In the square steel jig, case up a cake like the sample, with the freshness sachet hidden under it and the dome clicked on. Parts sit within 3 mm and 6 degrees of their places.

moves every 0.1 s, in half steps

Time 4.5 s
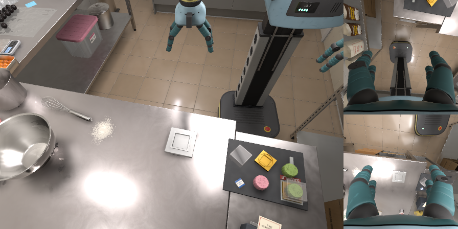C558 R505599379500600500599500488112t519434631i519566631m481566631r481434631e505556455 L615603353500600500401500512112t519566631i519434631m481434631r481566631e690560368

R503498503 L503500503
B501498499
B503491497
B507481493
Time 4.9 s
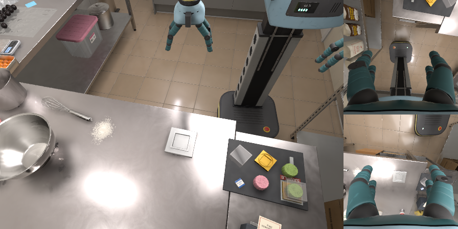C558 R504598380500600500599500487112t519434631i519566631m481566631r481434631e504556455 L614603353500600500401500513112t519566631i519434631m481434631r481566631e688560367

B511471489
B514463486
B516456484
B519449481
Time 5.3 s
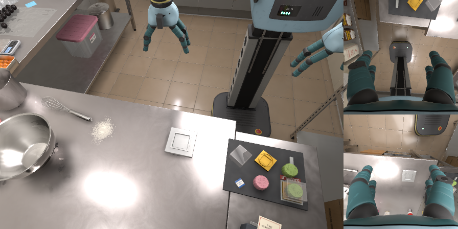C558 R483599381500600500599500483112t519434631i519566631m481566631r481434631e489556456 L592603349500600500401500517112t519566631i519434631m481434631r481566631e670560362

B521444479
B522440477
B522438477
B522438477
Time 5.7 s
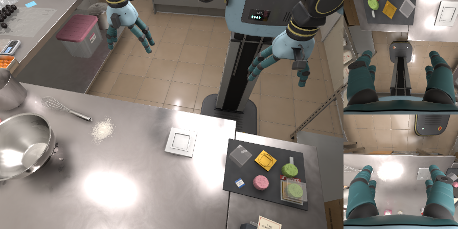C558 R453599384500600500597500477112t519434631i519566631m481566631r481434631e465556459 L560603346500600500403500523112t519566631i519434631m481434631r481566631e639560354

B522439478
B521442478
B519446480
B517452482
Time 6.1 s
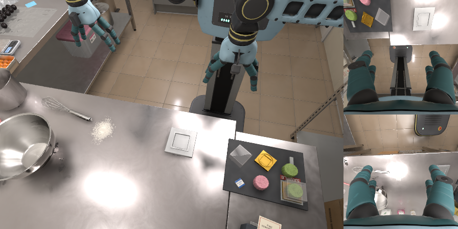C558 R425599390501600500596500471112t519434631i519566631m481566631r481434631e441556464 L529603345501600500404500529112t519566631i519434631m481434631r481566631e608560348

B515459485
B513468488
L507498501 B509477491
B505486494
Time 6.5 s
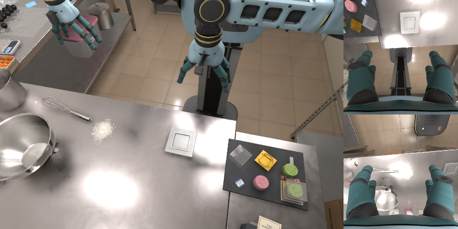C558 R410599393501600500595499468112t519434631i519566631m481566631r481434631e427556467 L512603345501600500405501532112t519566631i519434631m481434631r481566631e590560345

hold
hold
hold
hold
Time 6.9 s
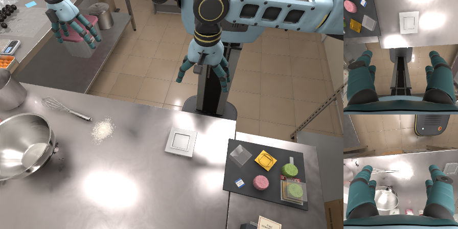C558 R410598394500600500595500468112t519434631i519566631m481566631r481434631e425556468 L513603346500600500405500532112t519566631i519434631m481434631r481566631e588560345

hold
hold
hold
hold
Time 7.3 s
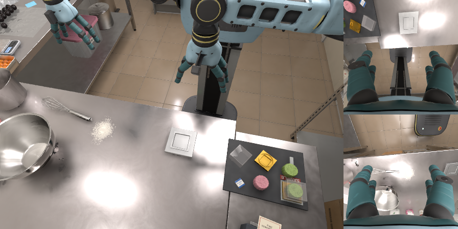C558 R409599394501600500595500468112t519434631i519566631m481566631r481434631e425556468 L512603346501600500405500532112t519566631i519434631m481434631r481566631e588560345

L521508492499492501500t500497500i500504500m500504500r500496500
L536518481499482501500t500488500i500512500m500512500r500488500
L556532467500472500500t500488500i500512500m500512500r500488500
L574542459500462500500t500489500i500511500m500511500r500489500
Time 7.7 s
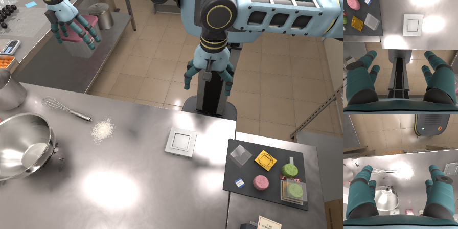C558 R409599394500600500595500468112t519434631i519566631m481566631r481434631e425556468 L517606342500600500403500522094t519555631i519445631m481445631r481556631e592561344

L585550453500458500500t500489500i500511500m500511500r500489500
L591556450500454500500t500489500i500511500m500511500r500489500
L591558450500454500500t500490500i500511500m500511500r500489500
L589560448500452500500t500497500i500505500m500505500r500495500
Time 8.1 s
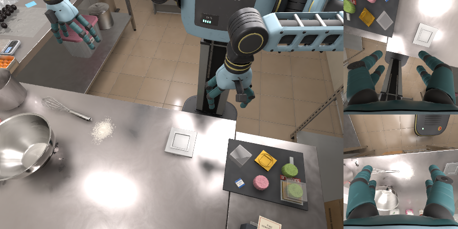C558 R410599394500600500595500468112t519434631i519566631m481566631r481434631e425556468 L530614335499600500400499500072t519544631i519455631m481455631r481545631e606566343

L589562448500454500500t500497500i500503500m500503500r500497500
L591566447500454500500t500497500i500503500m500503500r500497500
L591568447500454500500t500493500i500509500m500509500r500491500e566530516
L591572447501452499500t500499500i500502500m500502500r500498500
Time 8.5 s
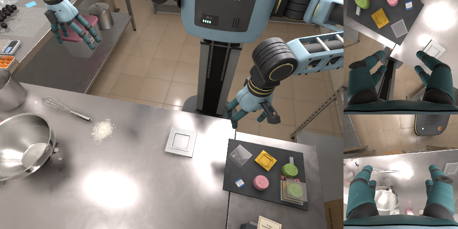C558 R410599394500600500595500468112t519434631i519566631m481566631r481434631e425556468 L546626325499600500404499471061t519538631i519461632m481461631r481539631e619572345

L591578447501452499500t500502500i500499500m500499500r500501500
L589582448499454499500
L587588451499456499500
L582594453499458499500
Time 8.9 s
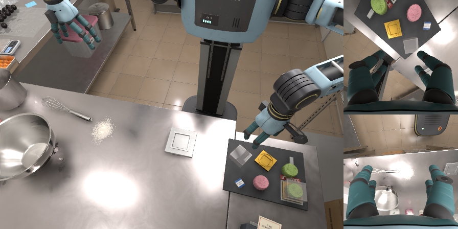C558 R410599394500600500595500468112t519434631i519566631m481566631r481434631e425556468 L559640316499600500415500447066t519541631i519459631m481459631r481541631e628577348

L574602459499462499500
L563604465499468499500
L544594478499478499500
L526574486497486500500
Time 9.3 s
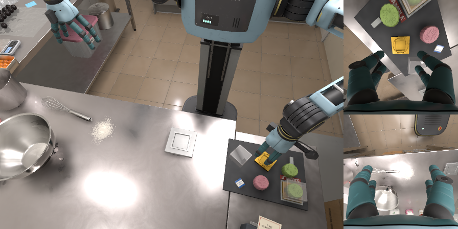C558 R410599394500600500595500468112t519434631i519566631m481566631r481434631e425556468 L569656310500600501425501433066t519541631i519459631m481459631r481541631e632584350

L512546495
hold
hold
L501502501500500500500
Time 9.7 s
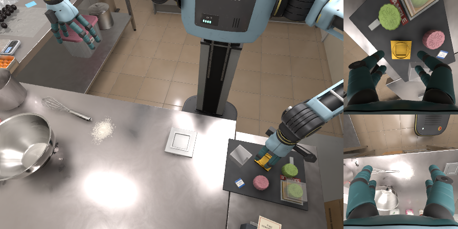C558 R410599394500600500595500468112t519434631i519566631m481566631r481434631e425556468 L570660310500600500427500432066t519541631i519459631m481459631r481541631e633586351

Le494492497
hold
hold
hold
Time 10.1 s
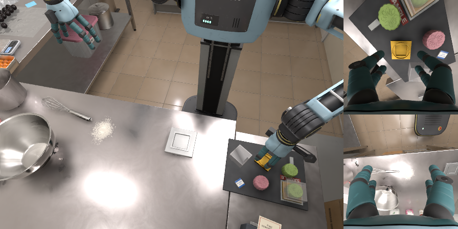C558 R410599394500600500595500468112t519434631i519566631m481566631r481434631e425556468 L570660310500600500427500432066t519541631i519459631m481459631r481541631e632585350

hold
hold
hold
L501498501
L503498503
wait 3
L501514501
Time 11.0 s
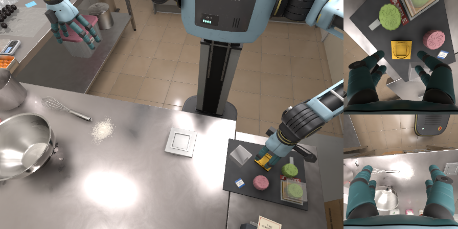C558 R410599394500600500595500468112t519434631i519566631m481566631r481434631e425556468 L570660310500600500427500432066t519541631i519459631m481459631r481541631e632585350

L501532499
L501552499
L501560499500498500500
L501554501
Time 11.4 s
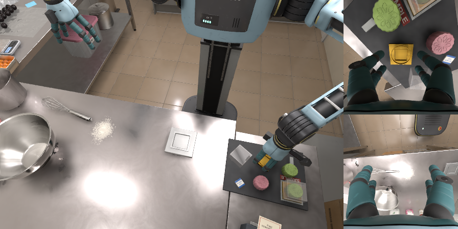C558 R410599394500600500595500468112t519434631i519566631m481566631r481434631e425556468 L570668309500600500427500432066t519541631i519459631m481459631r481541631e631587349

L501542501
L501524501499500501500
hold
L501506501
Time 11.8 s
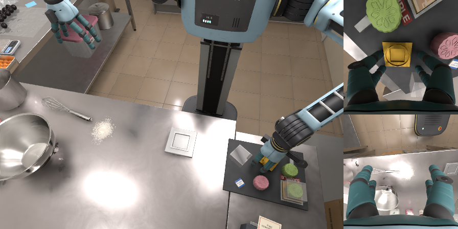C558 R410599394500600500595500468112t519434631i519566631m481566631r481434631e425556468 L570672310500600500427500431067t519541631i519458631m481458631r481541631e630589349

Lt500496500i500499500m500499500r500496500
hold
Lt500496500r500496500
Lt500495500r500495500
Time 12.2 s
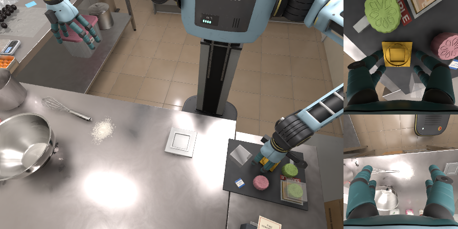C558 R410599394500600500595500468112t519434631i519566631m481566631r481434631e425556468 L570673310500600500427500432064t519537631i519457631m481458631r481538631e630589349

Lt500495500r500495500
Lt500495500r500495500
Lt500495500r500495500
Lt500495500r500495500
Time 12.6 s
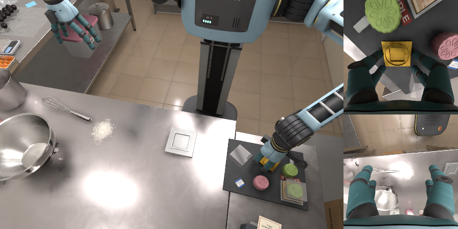C558 R410599394500600500595500468112t519434631i519566631m481566631r481434631e425556468 L570673310500600500427500432059t519532631i519457631m481458631r481533632e630589349

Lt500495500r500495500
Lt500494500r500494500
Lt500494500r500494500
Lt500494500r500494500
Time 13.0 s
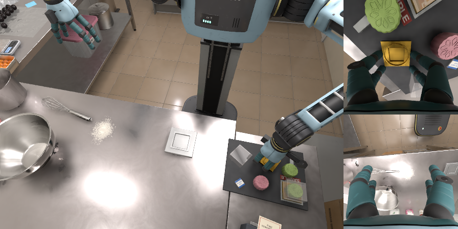C558 R410599394500600500595500468112t519434631i519566631m481566631r481434631e425556468 L570672310500600500427500432054t519526632i519456631m481458631r481526632e630589349

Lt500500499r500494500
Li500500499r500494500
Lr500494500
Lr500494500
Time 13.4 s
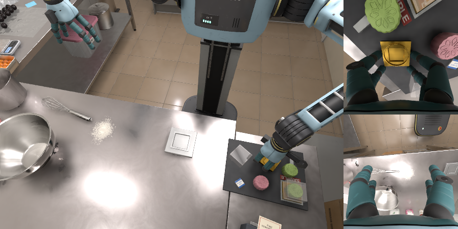C558 R410599394500600500595500468112t519434631i519566631m481566631r481434631e425556468 L570672310500600500427500432055t519527631i519455631m481458631r481521632e630589349

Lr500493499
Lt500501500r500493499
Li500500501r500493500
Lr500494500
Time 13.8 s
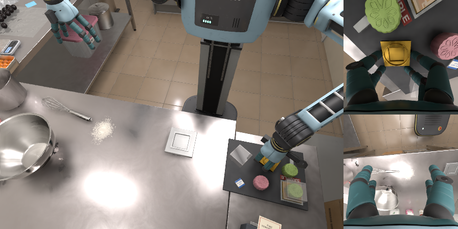C558 R410599394500600500595500468112t519434631i519566631m481566631r481434631e425556468 L570672310500600500427500432056t519527631i519455631m481458631r481515632e630589349

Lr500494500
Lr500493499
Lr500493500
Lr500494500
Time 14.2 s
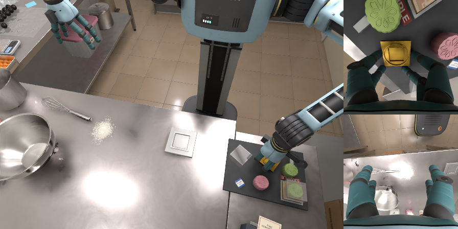C558 R410599394500600500595500468112t519434631i519566631m481566631r481434631e425556468 L570673310500600500427500432056t519527631i519455631m481458631r481509631e630589349

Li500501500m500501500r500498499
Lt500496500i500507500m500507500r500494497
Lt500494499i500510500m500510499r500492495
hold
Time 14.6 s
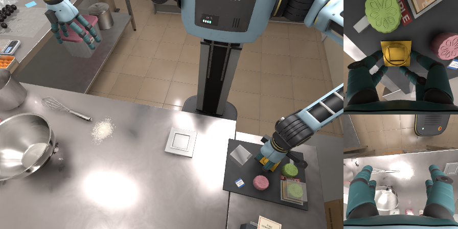C558 R410599394500600500595500468112t519434631i519566631m481566631r481434631e425556468 L570673310500600500427500432052t519526631i519457631m481463631r481503629e630589349

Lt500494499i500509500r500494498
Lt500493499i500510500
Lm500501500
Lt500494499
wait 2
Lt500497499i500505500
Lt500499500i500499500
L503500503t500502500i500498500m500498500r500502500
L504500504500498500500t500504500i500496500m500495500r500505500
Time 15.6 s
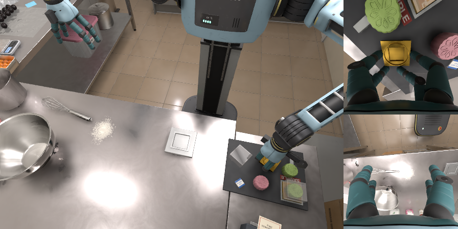C558 R410599394500600500595500468112t519434631i519566631m481566631r481434631e425556468 L570673310500600500427500432054t519526631i519456631m481466631r481498628e630589349

L506498505t500512500i500490500m500488500r500518502
L507498507t500516500i500486500m500485500r500536503
L507498507500498500500t500512500i500492500m500492500r500537503
L506498508i500500499m500500501r500528501
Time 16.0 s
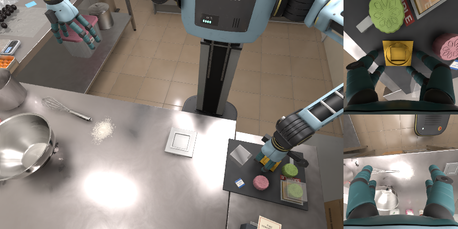C558 R410599394500600500595500468112t519434631i519566631m481566631r481434631e425556468 L571672310500600500428500431079t519541631i519445632m481454631r481526631e631589350

L505498507500496500500i500506499m500504500r500515500
L505498507i500509500r500507500
Li500509500
L503500503i500508500
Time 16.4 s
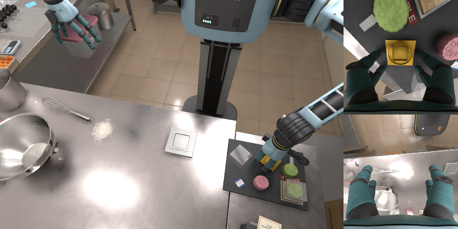C558 R410599394500600500595500468112t519434631i519566631m481566631r481434631e425556468 L572672311500600500429500430074t519542631i519451631m481457631r481541631e632589350

hold
hold
hold
L508500494
L516500488500502500500
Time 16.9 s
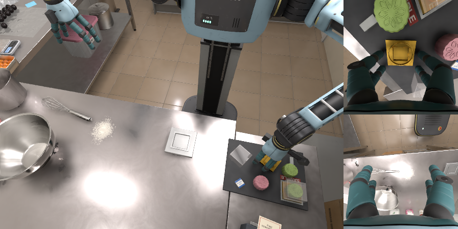C558 R410599394500600500595500468112t519434631i519566631m481566631r481434631e425556468 L572672311500600500429500429068t519542631i519457631m481458631r481541631e632589350

L520502483
L520502483
L515502489500502500500
hold
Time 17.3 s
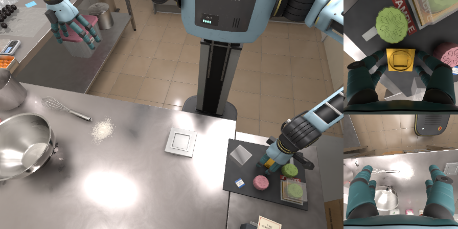C558 R410599394500600500595500468112t519434631i519566631m481566631r481434631e425556468 L575673308500600500428500430068t519542631i519458631m481458631r481542631e632590350

hold
L503500500t500495500i500505500m500505500r500495500
hold
Lt500495500i500505500m500505500
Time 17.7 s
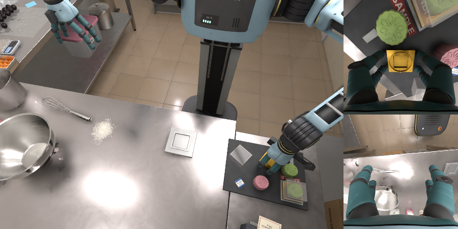C558 R410599394500600500595500468112t519434631i519566631m481566631r481434631e425556468 L575673308500600500428500431063t519539631i519460631m481460631r481540631e632590350

Lt500495500i500505500m500505500r500495500
Lt500495500i500505500m500505500r500495500
Lt500495500i500505500m500505500r500495500
Lt500495500i500505500m500505500r500495500
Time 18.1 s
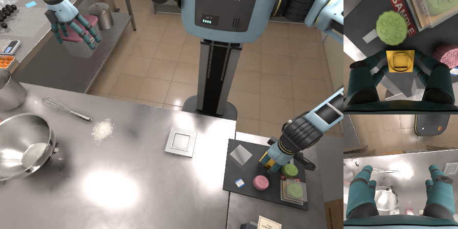C558 R410599394500600500595500468112t519434631i519566631m481566631r481434631e425556468 L575673308500600500428500431055t519535631i519464631m481465631r481536631e632589350

Lt500499500i500505500m500501500r500495500
Lt500498500i500503500m500503500r500497500
Lt500495499i500508499m500509499r500492499
Lt500494499i500509499r500491499
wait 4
Lm500509499
hold
hold
L501482501499500499500
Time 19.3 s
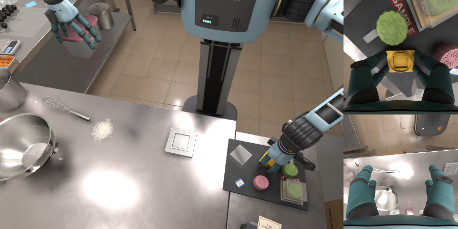C558 R410599394500600500595500468112t519434631i519566631m481566631r481434631e425556468 L575673308500600500428500431052t519533631i519465631m481466631r481535631e632590350

L497462503
L479438508499508499500
L455428514500518500500
L423436523500530500500
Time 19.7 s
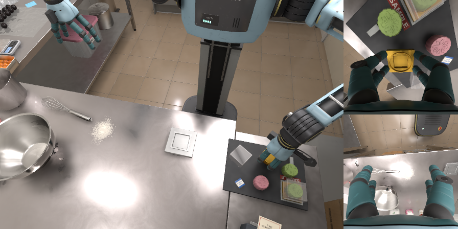C558 R410599394500600500595500468112t519434631i519566631m481566631r481434631e425556468 L571664309500600499424500435052t519533631i519465631m481466631r481535631e633587350

L397454528500538500500e441482466
L381470534500544500500e421486459
L374482535500546500500e408488458
L374488535501548501500
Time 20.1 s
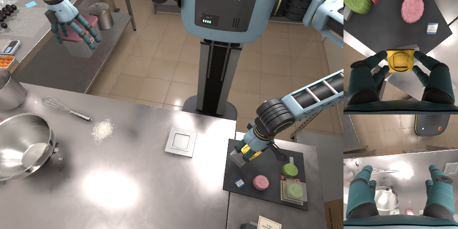C558 R410599394500600500595500468112t519434631i519566631m481566631r481434631e425556468 L552659314501600499411501455052t519533631i519465631m481467631r481535631e622584345

L374492535501548501500
L376494537501548501500
L375496538499548501500
L375500538499548501500
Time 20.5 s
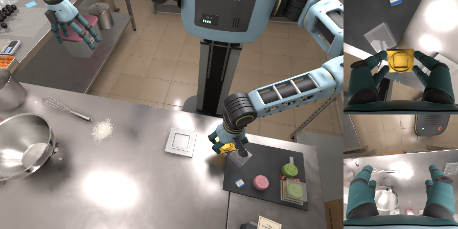C558 R410599394500600500595500468112t519434631i519566631m481566631r481434631e425556468 L532658319501600500402501480052t519533631i519465631m481467631r481535631e605585340

L373502537499548501500
L374506535500548503500
L376510537500548503500
L380516535500548503500
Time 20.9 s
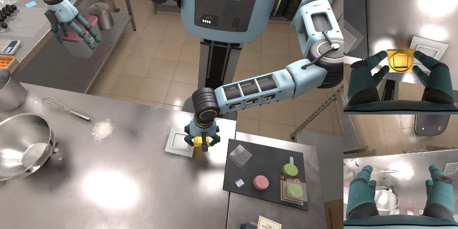C558 R410599394500600500595500468112t519434631i519566631m481566631r481434631e425556468 L511659325501600500400501507052t519533631i519465631m481467631r481535631e586587340

L384522533499544501500
L409530526499534501500
L437534519499524501500
L468528509
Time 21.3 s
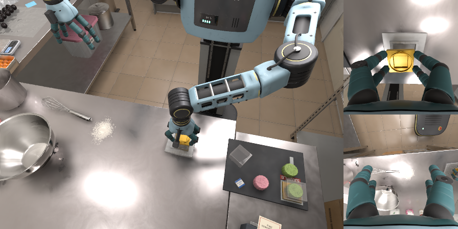C558 R409599394500600500595500468112t519434631i519566631m481566631r481434631e425556468 L497663329502600501403501525052t519533631i519465631m481467631r481535631e570591344

L489516503
hold
hold
L503500500499500501500
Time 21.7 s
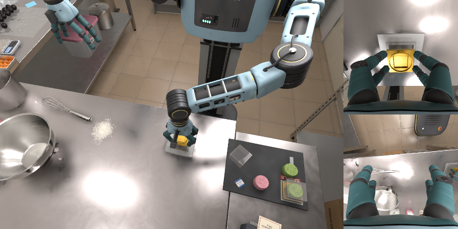C558 R410599394500600500595500468112t519434631i519566631m481566631r481434631e425556468 L495665330501600500404501528052t519533631i519465631m481467631r481535631e568592345

hold
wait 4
L504498501
hold
hold
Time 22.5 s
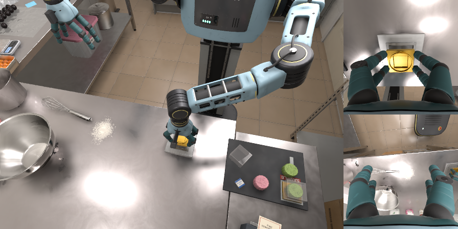C558 R410599394500600500595500468112t519434631i519566631m481566631r481434631e425556468 L495665329500600500404501528052t519533631i519465631m481467631r481535631e568592345

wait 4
L500508503
L500518503501502501500
L500528503
L501528501
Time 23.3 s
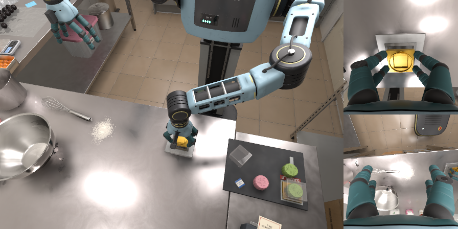C558 R410599394500600500595500468112t519434631i519566631m481566631r481434631e425556468 L495668329500600500404500528052t519533631i519465631m481467631r481535631e568594345

hold
hold
hold
L503500503
hold
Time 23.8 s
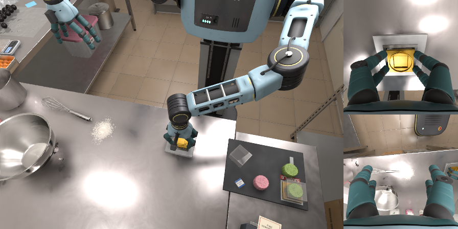C558 R410599394500600500595500468112t519434631i519566631m481566631r481434631e425556468 L495670330500600500404500528052t519533631i519465631m481467631r481535631e567595345

hold
Lt500498500i500504500m500504500r500496500
L503496500499500501500t500501500i500501500m500501500r500501500
Lt500502500i500498500m500498500r500502500
L503494500t500503500i500496500m500496500r500504500
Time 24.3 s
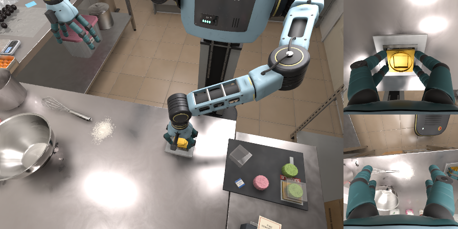C558 R410599394500600500595500468112t519434631i519566631m481566631r481434631e425556468 L495670329500600500404500528054t519535631i519464631m481466631r481536631e568595345

L504482501m500497500
L507466498500502500500t500494500i500506500m500506500r500494500
L524446482500510500500t500488500i500512500m500512500r500488500
L547438462499522499500t500488500i500512500m500512500
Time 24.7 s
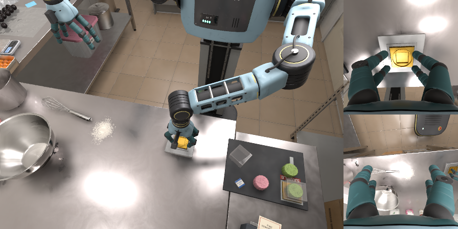C558 R409599394500600500595500468112t519434631i519566631m481566631r481434631e425556468 L496665328499600500405500531043t519528631i519469631m481470631r481531631e569593344

L570440439499532499500t500495500i500506500m500505500r500494500
L587452427500540500500t500497500i500505500m500504500r500494500
L595466418501544499500t500497500i500504499m500505499r500495499
L599476414501546499500t500494499i500509498m500510498r500491498
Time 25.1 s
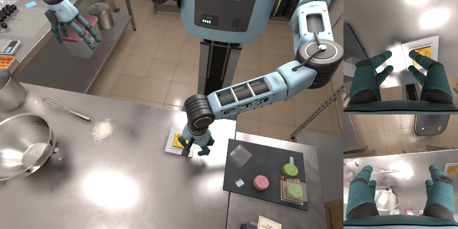C558 R410599394500600500595500468112t519434631i519566631m481566631r481434631e425556468 L510657316499600500414500551032t519523631i519475631m481476631r481524631e580588341

L597484412500546500500t500499499i500503499m500503499r500497499
L599490414500546500500t500501500i500500501m500498500r500501500
L599498414500546500500m500496501
L599504414499546499500i500498501r500502501
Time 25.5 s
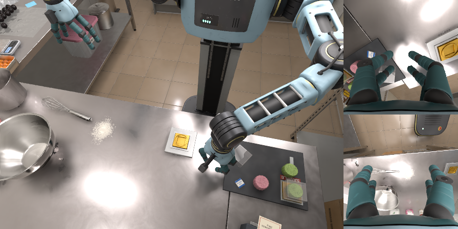C558 R410599394500600500595500468112t519434631i519566631m481566631r481434631e425556468 L525656302499600500430499572030t519523631i519477631m481477631r481523631e590588339

L597512415499544499500
L590518420499542499500
L573526436499534499500
L553530456499524499500
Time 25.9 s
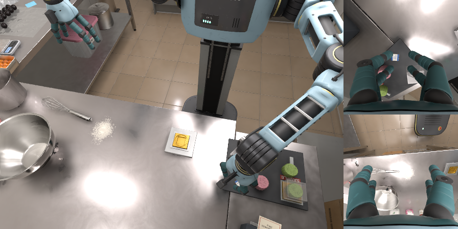C558 R410599394500600500595500468112t519434631i519566631m481566631r481434631e425556468 L539659289500600500448500585030t519523631i519476631m481477631r481523631e595590339

L531524477
hold
hold
hold
hold
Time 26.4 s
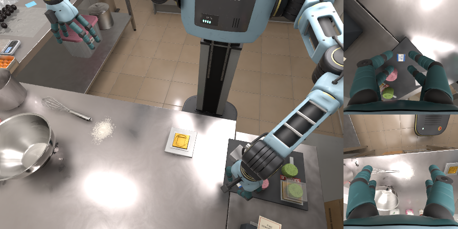C558 R410599394500600500595500468112t519434631i519566631m481566631r481434631e425556468 L541661287500600500451500587030t519523631i519476631m481477631r481524631e596591339

hold
hold
L501514501501502501500
L499530501
L500546503
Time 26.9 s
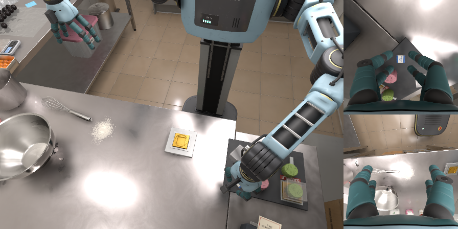C558 R410599394500600500595500468112t519434631i519566631m481566631r481434631e425556468 L541663287500600500451500587030t519523631i519476631m481477631r481524631e595592339

L501552501
L503548503
L501538501
L503524503
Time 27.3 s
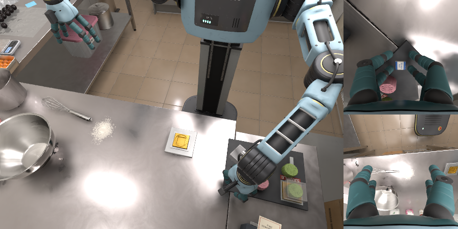C558 R410599394500600500595500468112t519434631i519566631m481566631r481434631e425556468 L541671287500600501452499587030t519523631i519476631m481477631r481524631e593596340

hold
hold
Lt500496500i500505500m500505500r500495500
hold
Lt500496500i500505500r500495500
